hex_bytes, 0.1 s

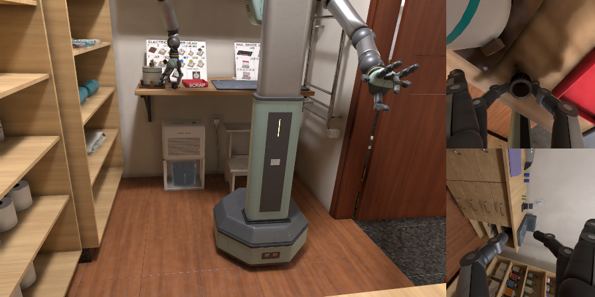R 502 175 891, -13 30 -95, 10 -95 -31, 44, tips 0 -31 145, 23 102 129, 0 30 147, -23 102 129. L -290 323 1917, 0 100 0, 70 0 71, 33, tips 0 26 145, 23 -94 136, 0 -24 146, -23 -97 134. Base. Camera 1220, 1 37 93, 100 -4 0

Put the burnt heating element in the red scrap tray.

800800800800800800A678008008008008008008008008008008008008027FE7E9800800800DBD80080080080081480F80080080080081A814800800800
